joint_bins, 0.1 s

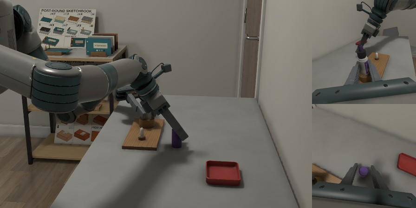R joints 81 38 -91 108 -130 68 64, 713 -137 828, 56 14 -81, 24 -97 0, 51. L joints 19 15 -20 120 53 -65 158, 605 -6 844, 49 -80 -34, -86 -52 0, 30. Torso joints 608. Base. Camera 678 -1363 1312, -3 95 -31, 100 4 0

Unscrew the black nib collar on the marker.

136 120 129 127 137 146 145 101 128 128 128 128 128 128 128 0 128 128 128 128
